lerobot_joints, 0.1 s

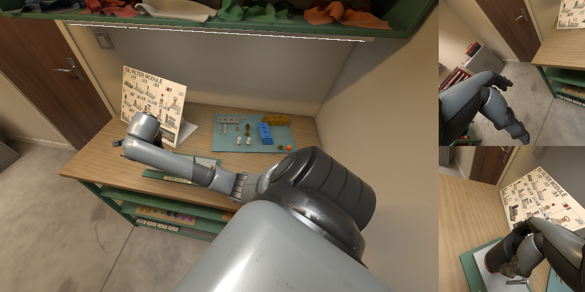R joints 20 17 -20 106 -6 -95 52, 594 -211 122, 0 1 -100, 88 -47 0, 58, tips 15 9 124, 27 82 124, 6 84 125, -13 40 60. L joints 20 47 -7 128 39 -97 36, 542 272 255, 0 0 -100, -100 0 0, 96, tips 17 13 122, 29 -106 123, 6 -107 125, -18 -107 121. Torso joints 731. Base. Head -48 48. Camera 103 -59 624, 45 -50 -74, -74 -67 0
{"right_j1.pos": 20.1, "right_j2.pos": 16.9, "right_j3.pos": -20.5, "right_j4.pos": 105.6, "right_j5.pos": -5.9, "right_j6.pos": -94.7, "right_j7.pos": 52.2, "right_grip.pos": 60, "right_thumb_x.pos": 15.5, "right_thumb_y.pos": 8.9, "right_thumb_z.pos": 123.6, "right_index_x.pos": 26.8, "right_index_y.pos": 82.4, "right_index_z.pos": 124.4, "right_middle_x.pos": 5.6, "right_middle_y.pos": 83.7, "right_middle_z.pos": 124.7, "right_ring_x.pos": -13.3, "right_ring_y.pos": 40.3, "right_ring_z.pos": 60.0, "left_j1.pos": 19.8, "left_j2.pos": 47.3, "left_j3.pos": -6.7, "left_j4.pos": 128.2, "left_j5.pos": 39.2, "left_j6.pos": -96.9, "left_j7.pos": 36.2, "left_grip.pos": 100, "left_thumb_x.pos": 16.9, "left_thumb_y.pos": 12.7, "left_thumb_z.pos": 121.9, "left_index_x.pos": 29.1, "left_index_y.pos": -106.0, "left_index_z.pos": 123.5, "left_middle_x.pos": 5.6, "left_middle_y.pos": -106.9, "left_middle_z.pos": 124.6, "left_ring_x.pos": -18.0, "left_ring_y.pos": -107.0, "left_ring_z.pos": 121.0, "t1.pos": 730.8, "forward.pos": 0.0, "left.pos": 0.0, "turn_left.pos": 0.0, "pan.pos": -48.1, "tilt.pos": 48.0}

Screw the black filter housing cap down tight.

{"right_j1.pos": 26.8, "right_j2.pos": 11.1, "right_j3.pos": -22.1, "right_j4.pos": 94.8, "right_j5.pos": -16.5, "right_j6.pos": -107.6, "right_j7.pos": 74.5, "right_grip.pos": 45, "right_thumb_x.pos": 18.7, "right_thumb_y.pos": 36.9, "right_thumb_z.pos": 119.5, "right_index_x.pos": 25.9, "right_index_y.pos": 68.3, "right_index_z.pos": 122.6, "right_middle_x.pos": 5.6, "right_middle_y.pos": 68.5, "right_middle_z.pos": 121.6, "right_ring_x.pos": -13.2, "right_ring_y.pos": 40.3, "right_ring_z.pos": 58.0, "left_j1.pos": 19.9, "left_j2.pos": 47.3, "left_j3.pos": -6.7, "left_j4.pos": 128.1, "left_j5.pos": 39.2, "left_j6.pos": -96.9, "left_j7.pos": 36.2, "left_grip.pos": 100, "left_thumb_x.pos": 16.9, "left_thumb_y.pos": 12.7, "left_thumb_z.pos": 121.9, "left_index_x.pos": 29.1, "left_index_y.pos": -106.0, "left_index_z.pos": 123.5, "left_middle_x.pos": 5.6, "left_middle_y.pos": -106.9, "left_middle_z.pos": 124.6, "left_ring_x.pos": -18.0, "left_ring_y.pos": -107.0, "left_ring_z.pos": 121.0, "t1.pos": 730.4, "forward.pos": 0.0, "left.pos": 0.0, "turn_left.pos": 0.0, "pan.pos": -48.0, "tilt.pos": 48.0}
